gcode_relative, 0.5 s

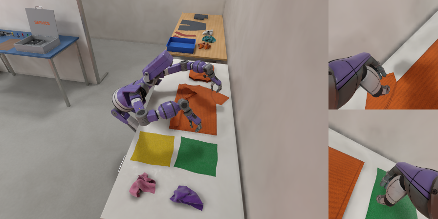R 634 -283 923, 0 0 -100, 100 -9 0, 25, tips 15 27 124, 21 67 126, 4 67 125, -12 67 122. L 693 232 934, 0 -1 -100, -100 8 0, 26, tips 15 -26 124, 21 -67 125, 4 -67 125, -12 -67 122. Base. Camera 764 -1293 1956, -26 71 -66, 93 36 2

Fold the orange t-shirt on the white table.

T1 G91 G1 X34.3 Y23.2 Z-4.3 A0.1 B-0.5 C0.7 S29.3
T1 M100 (thumb) -0.1 -2.1 0.2
T1 M100 (index) -0.4 1.5 0.8
T1 M100 (middle) -0.2 1.7 0.2
T1 M100 (ring) 0.0 1.8 -0.1
T2 G91 G1 X15.6 Y16.8 Z-7.6 A0.0 B-0.5 C0.8 S29.9
T2 M100 (thumb) 0.0 2.1 0.0
T2 M100 (index) 0.0 -1.9 0.1
T2 M100 (middle) 0.0 -2.9 0.2
T2 M100 (ring) 0.0 -1.8 0.0
